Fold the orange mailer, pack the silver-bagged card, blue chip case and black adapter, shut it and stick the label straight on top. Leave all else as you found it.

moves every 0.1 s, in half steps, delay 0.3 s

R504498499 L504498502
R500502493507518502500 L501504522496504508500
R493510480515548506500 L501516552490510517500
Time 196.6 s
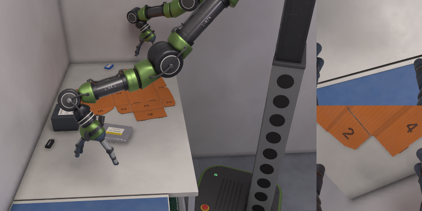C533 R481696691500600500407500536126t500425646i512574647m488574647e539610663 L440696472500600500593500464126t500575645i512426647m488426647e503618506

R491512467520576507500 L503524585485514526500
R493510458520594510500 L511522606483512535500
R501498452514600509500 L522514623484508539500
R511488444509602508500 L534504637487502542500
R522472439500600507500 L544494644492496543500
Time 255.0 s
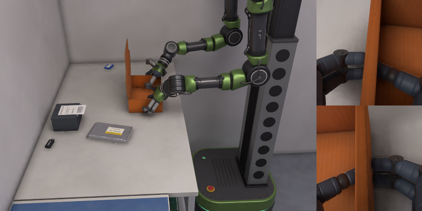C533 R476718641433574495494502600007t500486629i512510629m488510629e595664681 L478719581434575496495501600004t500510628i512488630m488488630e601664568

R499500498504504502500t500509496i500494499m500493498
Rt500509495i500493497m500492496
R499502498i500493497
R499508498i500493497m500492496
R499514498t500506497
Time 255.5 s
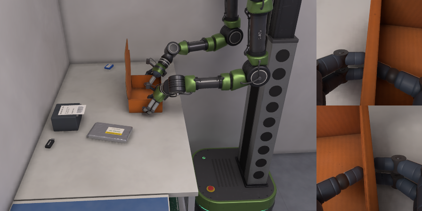C533 R476717641432573501499498600009t500486629i512512630m488512630e596664682 L478719581434575496495501600004t500510628i512489629m488488630e601664568

R499520498m500493497
R500526497
hold
hold
hold
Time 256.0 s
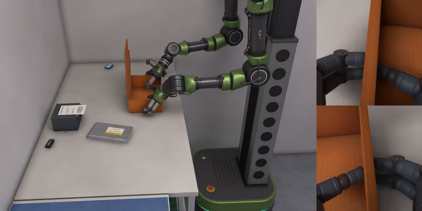C533 R476717641432573502500497600006t500488628i512511629m488511629e595664682 L478719581434575496495501600004t500510628i512489630m488488630e601664568

hold
hold
Rt500505497i500495498m500494498
hold
R500526497
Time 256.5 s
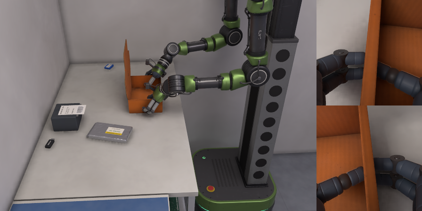C533 R476718641433574503501497600005t500489628i512511629m488511629e594664681 L478719581435576496495501600004t500510628i512489630m488488630e600664568

R500534497t500504497
R500540497
R500544497i500495499m500494498
R500546497t500503498
R500544497m500494498
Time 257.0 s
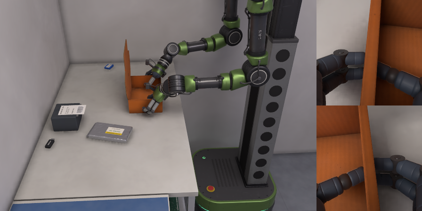C533 R475718641433574503501497600004t500490627i512511629m488511629e594664681 L478719581435575496495501600004t500510628i512489630m488488630e600664568

R500542497
hold
hold
R500536497i500495498m500494498
R500522497493492510500t500501499i500497499m500497499 L495512504t500495497i500505498m500505498
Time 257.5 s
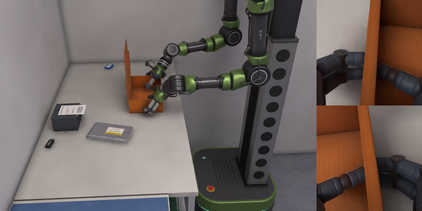C533 R476719641435576504502496600005t500490627i512512630m488512630e593664681 L478719581434575496495501600004t500510628i512488630m488488630e600664568

R500508497490490510500t500499500i500499500m500499500 L493510500t500501500i500500501m500500501
R500500500490490510500t500498500i500501500m500501500 L493506500t500502500i500498500m500498500
R500494500t500497500i500502500m500502500 L493498500t500503500i500497500m500497500
R500480500t500496500i500503499m500503499 L496484501t500503500i500496500m500496500
R502462499t500491501i500508499m500508499 L498464501500502507500t500510500i500491500m500491500
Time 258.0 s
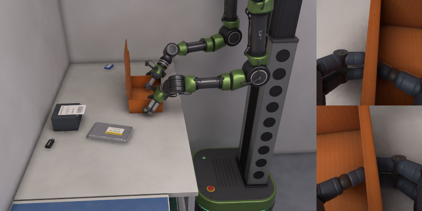C533 R476719640435576502501498600007t500489627i512513630m488513631e593665681 L478719581434575496495501600006t500511628i512488630m488488630e600664568

R505432494496494498500t500488502i500511500m500510500 L503436508500502497500t500513500i500490500m500490500
R513408488498496484500t500490502i500508500 L512408516501502484500t500510501i500492500m500492500
R519388478499498466500i500504501 L518388524502500466500
R524384475501500454500t500497501 L521384529501500454500t500502501
R520412480503502460500 L518412521501498462500
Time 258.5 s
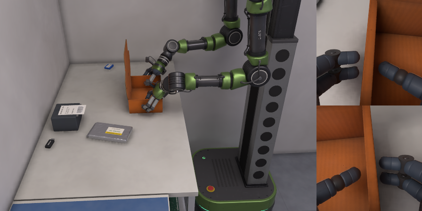C533 R476713640434575498497500600026t500479628i512522630m488522630e596664681 L477713582433574497496501600027t500523629i512478630m488478630e602664568

R513448490 L511448512499498476500m500499500
R508480497
hold
hold
hold
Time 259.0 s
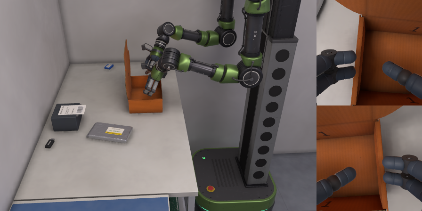C533 R479696636452588498497500600033t500474629i512525631m488525630e587665679 L481696586451587497496501600033t500526630i512476630m488475630e594665568

hold
hold
L501502502
R501500502 L501502502
hold
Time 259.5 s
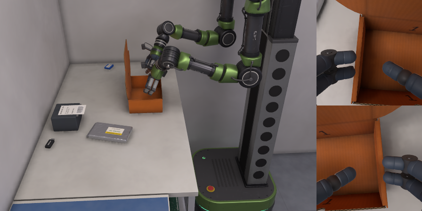C533 R480695636453588499497500600033t500474629i512525631m488525630e586665679 L481695586452588497496501600034t500526630i512476630m488475630e593665568

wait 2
Lt500502502i500498502m500498502
Lt500513511i500487511m500488511
R503500500 Lt500531517i500470517m500470517
Lt500541513i500463514m500463514
Lt500534505i500468506m500469506
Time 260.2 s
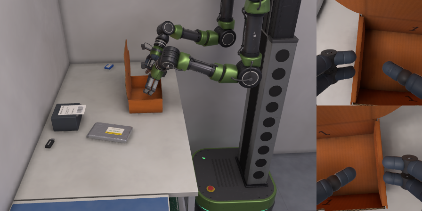C533 R479695636453588499497500600033t500474629i512525631m488525630e586665679 L481695586452588497496501600034t500526630i512475631m488475631e593665568

hold
Lt500509499i500489499m500489499
Li500494499m500494499
hold
Rt500497503i500502502m500502502
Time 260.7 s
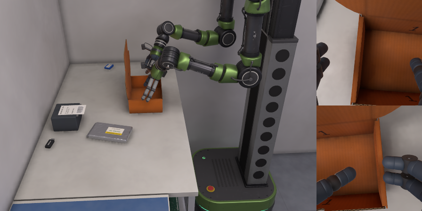C533 R480695636453588499497500600033t500474629i512525631m488525630e586665679 L481695586452588497496501600123t500571646i512432648m488432648e593665568

Rt500487511i500512510m500512510
Rt500469517i500530516m500530517
Rt500459513i500537514m500537514
Rt500466505i500532506m500532506
Rt500481500
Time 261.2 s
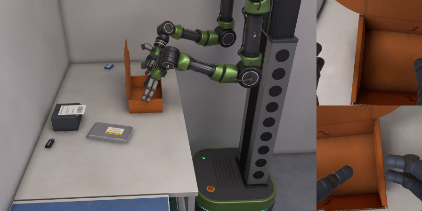C533 R480695636453588499497500600049t500466637i512532637m488532637e586665679 L481695586452588497496501600126t500575646i512426647m488426647e593665568

Rt500491499i500511499m500511499
hold
hold
R506486518519470518500t500509500i500491500m500491500 L480480470478528517500t500497501i500502501m500501501
R511472534537438537500t500512500i500488500m500488500 L458462437453556535500t500490503i500508502m500507502
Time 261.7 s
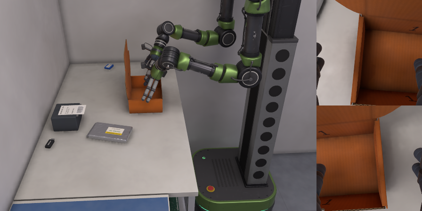C533 R480695636453588499497500600126t500425646i512572647m488572647e586665679 L481695586452588497496501600126t500575646i512426647m488426647e593665568

R516460548551414552500t500511499i500490499m500489499 L440448412433580547500t500497501i500503501m500502501
R518456551557404557500t500510499i500490499m500490499 L435450406424590549500t500490503i500508502m500508502
R519458553562402556500t500511500i500489500m500489500 L433458410419594542500t500503498i500498498m500499498
R521460555562402554500t500512500i500488500m500488500 L435472416417596536500t500497500i500502500m500502500
R519466553564402550500t500512500i500488500m500488500 L438488424414598529500t500505497i500496498m500496498
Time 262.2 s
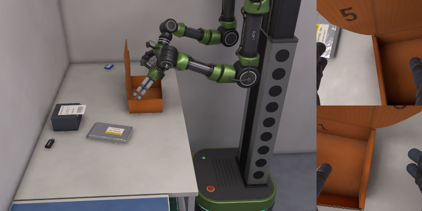C533 R480691641438578497469478593107t500437646i512561647m488561647e590665680 L474690577436576494522526594122t500570648i512431648m488430648e590665568

R519474553565404547500t500512500i500489500m500488500 L442504431413600520500
R521482552567404543500t500512500i500489500m500489500 L445516439411604511500
R524490552567406540500t500503500i500497500m500497500 L448524444412606503500
R525494551569406536500t500502500i500498500m500498500 L451530447415608493500t500501500
R525498551571406532500t500503500i500498500m500498500 L453534450416608485500
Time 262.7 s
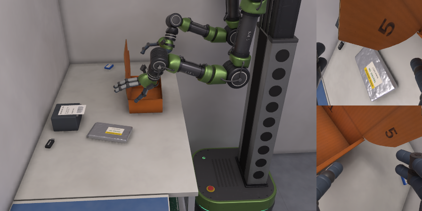C533 R483684652421557477439431539072t500455646i512544647m488544647e599664680 L460686561419559505556575535124t500571646i512430647m488430647e579665566

R528502551573404528500t500508499i500494499m500494499 L455534453421608477500
R529504553573402525500t500502500i500498500m500498500 L459534455423608470500
R529506553575398521500t500506499i500494499m500494499 L462532459428606464500
R531506552578396517500t500498500i500501500m500501500 L466530461432604458500
R531506552580396513500i500501500 L468528464434600454500
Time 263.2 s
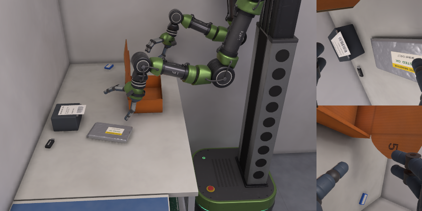C533 R488683661430555454457417465058t500462645i512538646m488538646e601663678 L450693551435572525554566448126t500572645i512429647m488429647e562661563

R533506551579396509500 L471526467437600452500
R533506551578396504500 L473522470440598450500
R531508549577396500500 L477520472445592449500
R530508547575398497500 L486512481460566463500
R529508546574398492500 L494506489476538478500
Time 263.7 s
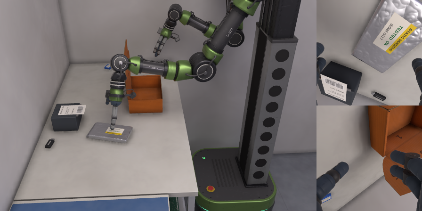C533 R494685671460576448511448415059t500461645i512538646m488538646e599664677 L444700543477596518511521403126t500572646i512429647m488429647e542653561

R529508543573400488500
R528506541572400484500
R527508540572402479500
R526508538568406477500
R519506528550432483500
